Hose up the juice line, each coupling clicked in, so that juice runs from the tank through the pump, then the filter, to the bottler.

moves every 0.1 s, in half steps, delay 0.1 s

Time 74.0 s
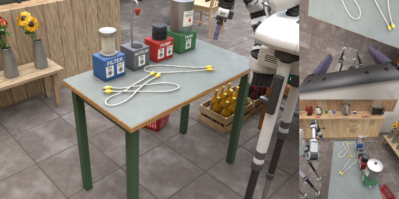C531 R570634611485599505528499596110e632623664

hold
R493508507500502500500
R483522521500504502500
R465542539501518506500
R449560557503536510460
R437574569506552511460
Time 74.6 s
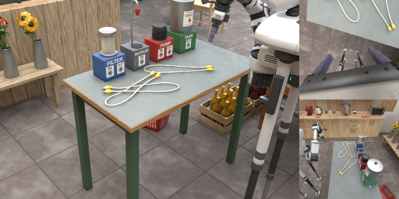C531 R565639616483598507535499594103e633625666

R433578574508558513460
R432580576510560515460e497510506
R432580576512560514462e474518516
R432580576514562512500e451526523
R432578576514562512500e440528522
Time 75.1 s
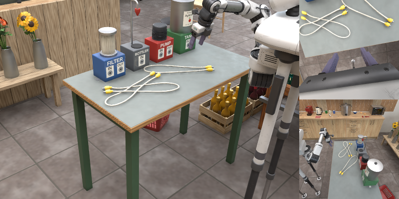C531 R548659635481595524576499565061e634628667

R432578576515562510500e432524517
R432580576517562508500e429514510
R432580578517562506500e417526509
R432580576517560506500e410530506
R432582576517560504500e405526499
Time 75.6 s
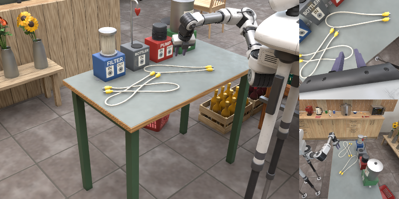C531 R532679654493590543599499517032e617633671

R434580576518562500500e400520489
R436580575518562498500e395528484
R435582573518562498500e390532475
R441586569518556496500e396542474
R449586557516550496500
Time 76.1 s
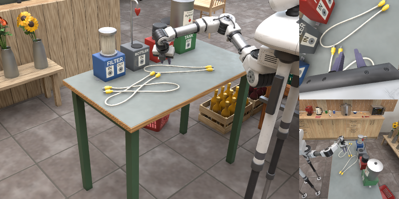C531 R515699673521583552593499464032e592641669

R463580541512536496500
R477568525506520499500
R489546512
R496522503
hold
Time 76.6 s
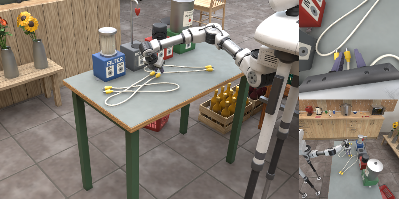C531 R509715681534579551584500445032e576652665

hold
hold
R498502502
R495514505500502500500
R491528507500504500500
R493538505e483510492
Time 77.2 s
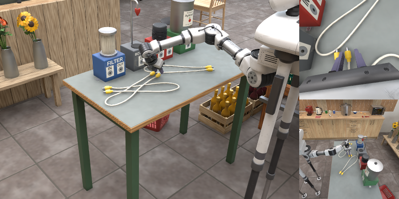C531 R508717681534579551583500445032e576653665

R494538503500502500500e485500490
R498526502e487498492
R500514502
R500504500500500500500
hold
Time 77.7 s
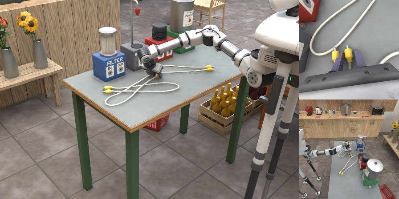C531 R507724682535579551582500443032e573655664

R500500500500500500468
hold
hold
hold
hold
hold
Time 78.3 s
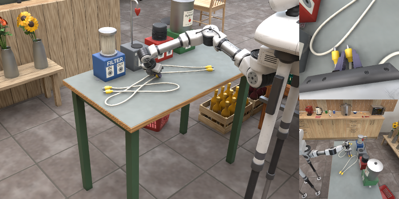C531 R507724682535579551582500443019e573655664

R500482498
R495462497500498500500
R485436492500484500500
R472426488500468500500
R461430481500452500500
R452448476500444500500
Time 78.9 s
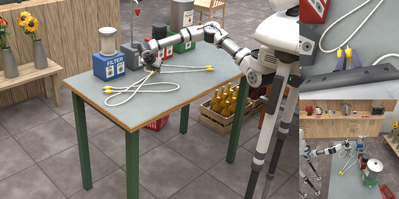C531 R504713680529579554588500452018e574648662

R446468471500440500500
R441482468500440500500
R439490464500440500500e507510509
R437496464500440500500e506524515
R437502466500440500500
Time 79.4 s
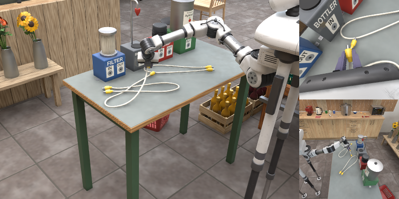C531 R491705673500579562600500501017e576643662

R435506470500440500500
R434510475498440500500
R435516481498440500500
R432526493498446500500
R432534505500456502500
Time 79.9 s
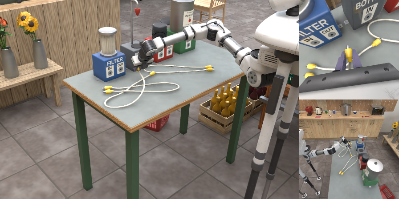C531 R475707666469579553586499550018e577648664

R444536516500474502500
R462532519
R482520515
R493508507
hold
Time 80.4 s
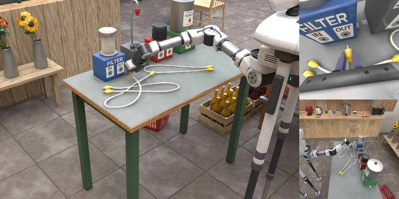C531 R463714669458579546574500567018e574655664

R500500502
hold
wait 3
R489500512
R479500523
R472500530
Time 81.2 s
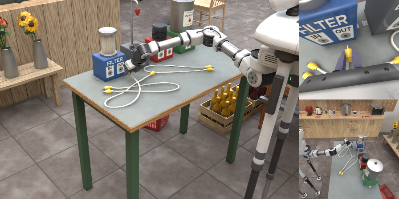C531 R461714671459579546574500567018e573656664

R474500528
R475500526
R479500523
R479500521500500498500
R477500527
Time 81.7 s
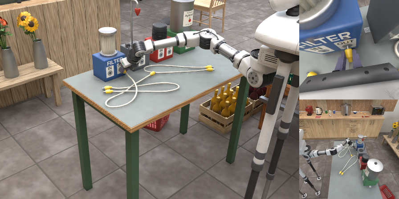C531 R456714677459579545574500567019e569659662

R474500530
R474502532
R476502528
R477502527505498507500
hold
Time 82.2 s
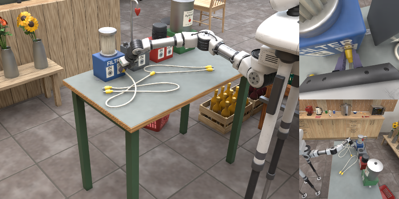C531 R454714679462581544575499567019e566660659

hold
R483502521
hold
R479502525
R476502530
R474502532
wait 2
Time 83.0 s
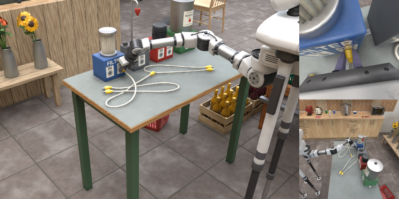C531 R454714679462582544575499567019e565660659

R476504530
hold
R481504523
R491504511
R499504504
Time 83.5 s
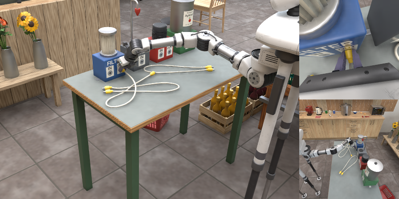C531 R454714679462581544575499566019e565660659

R504502499
R506502497
hold
hold
R506502497500500500517
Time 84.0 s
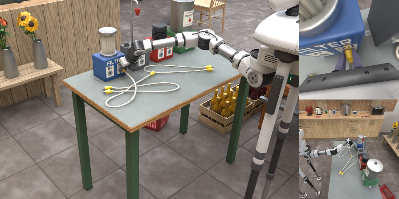C531 R454714679459579546574500567020e568659661

hold
hold
hold
hold
hold
hold
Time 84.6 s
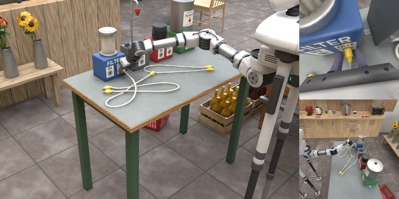C531 R455714678459579546574500567037e568659661

hold
R507484495
R519468489500502500500
R543450488500512500500
R563446491500526500495
R569458503500544500500
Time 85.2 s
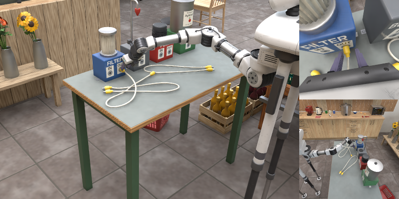C531 R460707676461579548577500563037e571655663

R564476509500556500500
R561494516500560498500
R559498518500562498500
R560504522500562498500
R558506522500562500500
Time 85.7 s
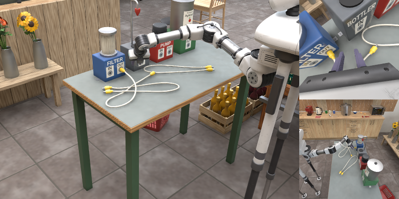C531 R476703679487579560598500521032e572649661

R558508522502562500500
R555510521502562500500
R555514521500560500500
R553520521500560500500
R551530519500556498500
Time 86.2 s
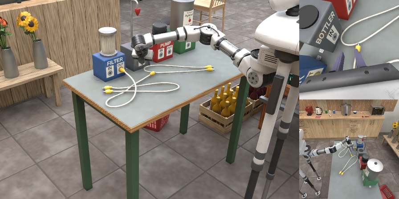C531 R490706685519579558595501468032e569651659

R547540516500548498500
R536546511500530500500
R521544507500514500500e503508504
R508530503e497494496
Re497490494
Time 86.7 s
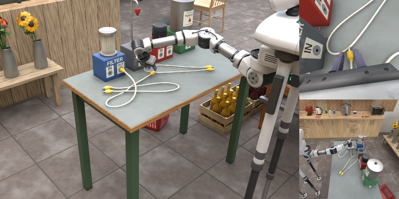C531 R499716688536579550582500442032e568657660

hold
R500500500
hold
hold
R500514502
R501528504500502500500
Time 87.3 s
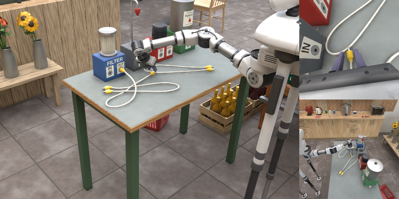C531 R499716688535579550582500443032e567656659

R500536502
R500534500
R500522500
R500512500
hold
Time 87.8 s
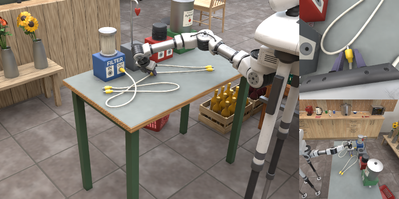C531 R499723688536579550581500442032e566660660

R500502500
R500500500500500500468
hold
hold
hold
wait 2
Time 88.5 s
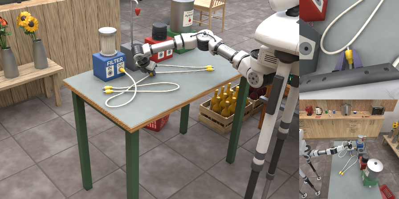C531 R499724688536579550581500442020e566660660

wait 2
R500484500
R500468502500496500500
R498460502500480500500
R498466502500462500500
R498474502500448500500
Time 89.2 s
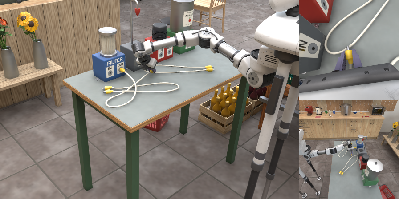C531 R499718689532579553586500449020e568657660

R498480502500444500500
R496484503498444500500
R496484503498444500500
R497486505498442500500e567492533
R497488506500442500500e569502535
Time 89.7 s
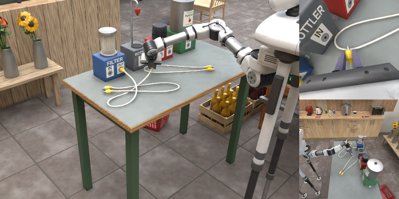C531 R498713689504579562600500495019e581648666

R495492509500442500500
R495494511500442500500
R493498511498442500500
R492502513498444500500
R488506514498448500500
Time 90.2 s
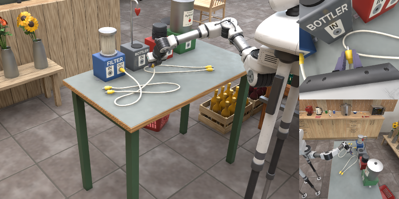C531 R497712692474579556590500543019e598647674

R486506514500454502500
R483508521500468502500
R481512525500484500500
R485510520
hold
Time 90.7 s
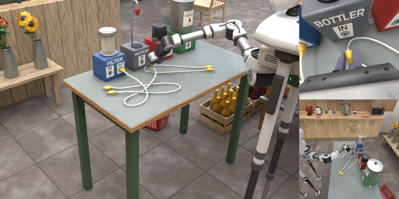C531 R493714697459579546574500567019e606651677

R498500502
R500500500
hold
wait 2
R490500514500498500500
R477500525500496500500
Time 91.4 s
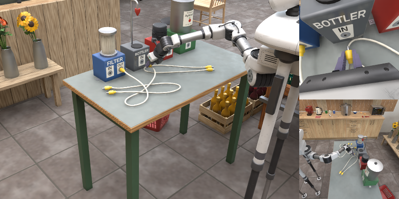C531 R492714697459579546575500567019e605652677

R470502532500496500500
R470500530500496500500
R475500526
R483500521
R486500516
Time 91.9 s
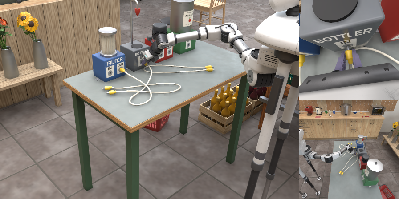C531 R486714704458579545573500568019e600655676

R488500516
hold
hold
hold
R491504509
R489504512
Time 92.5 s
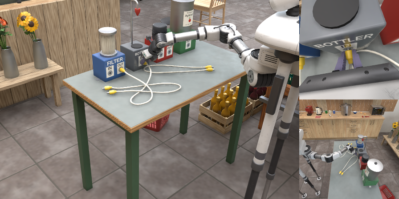C531 R484714706458579545573500568019e598656676

R495504507
R498504502502500502510
R500504500502500502509
hold
hold
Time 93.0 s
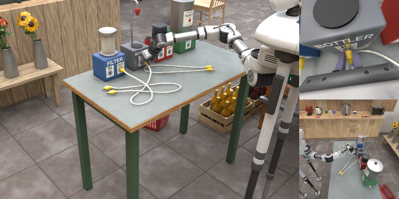C531 R484714706458579545573500568019e598656676

hold
hold
hold
R503498495500502500500
R507500493500504500472
R507500493500504500500
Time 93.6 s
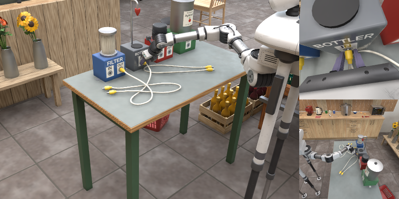C531 R484715706458579545573500568028e598656676

R505500495
hold
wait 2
R495500507
R484500518
R479500525
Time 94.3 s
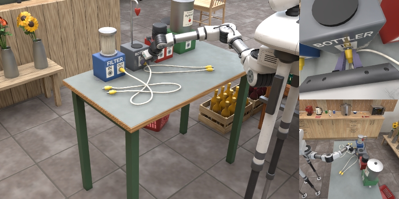C531 R485714705459579546574500567020e598656676

R476502530
R479502525
hold
hold
R488502516
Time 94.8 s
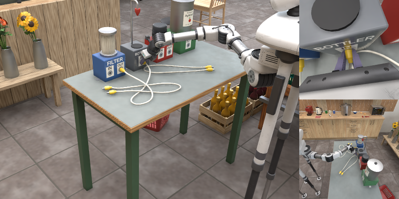C531 R484714706461580545574499567020e596657675

R495502507
R500502500
R504502497
R504500497
hold
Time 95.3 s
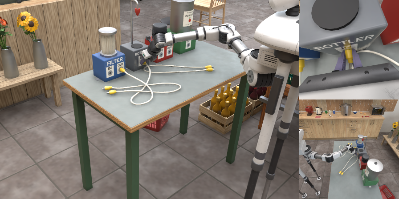C531 R484714706459579546574500567020e597656676

R504500497
hold
hold
R503500495500500498517
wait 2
R504500497
hold
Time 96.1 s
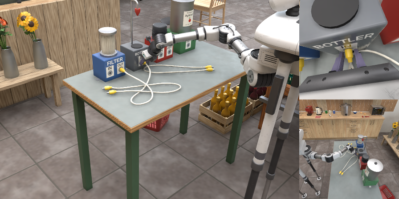C531 R484715706459579546574500567036e598656676

hold
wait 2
R505482489
R507462475500498500500
R492440445500488502500
R472438415500476500495
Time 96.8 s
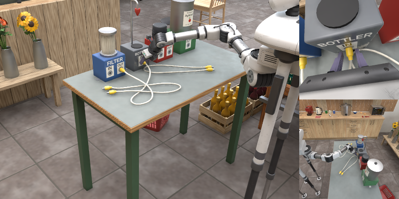C531 R485711704459579546574500567037e599654676

R441458395500460500500
R421482392500448500500
R409502395498442500500
R405506396498440500500
R405508396500440500500
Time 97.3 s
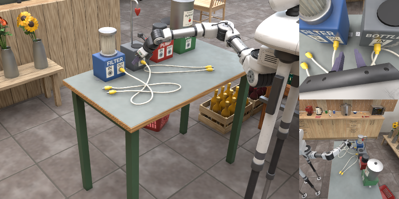C531 R471703680446579529547500588032e592652673

R407506394500442500500
R407508396500442500500
R409514397500442500500
R417528406500448500500
R431542421500456502500
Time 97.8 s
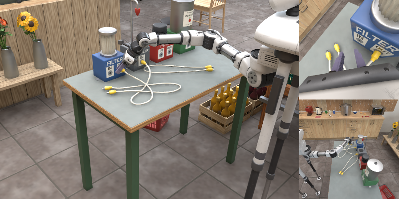C531 R447705654439579499498500600032e572663665

R454552448500472502500
R476552473500486502500
R491534491
hold
R500502502
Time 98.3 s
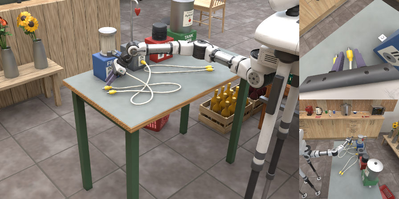C531 R436716642440579485476500597032e562672657

hold
hold
R500500500
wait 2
R499514496500502498500
R499526494
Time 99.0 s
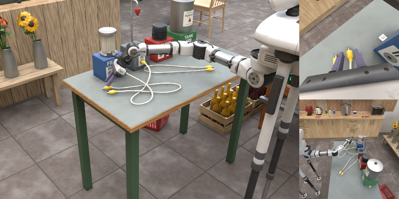C531 R436716642440579485476500597032e562673657

R499536494500502500500
R500534498
R502524500
R500512500
hold
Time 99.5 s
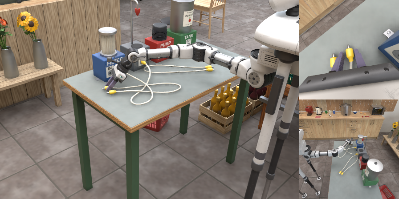C531 R436723641440579486477500597032e561676657

hold
hold
R500500500500500500468
hold
hold
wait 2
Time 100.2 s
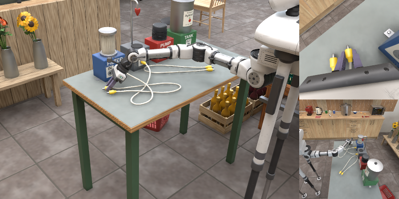C531 R436723641440579486477500597020e561676657

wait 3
R502482502
R505462503500504500500
R511446507500522500500
R518446512500542500500
R524458515500556500500
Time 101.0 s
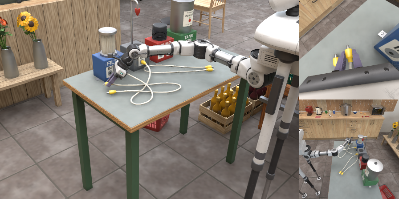C531 R438716642439579492487500599020e562672658

R529470518500564500500
R531484518500566500500
R533490520500566500500
R533498522500566500500
R532500526500566500500
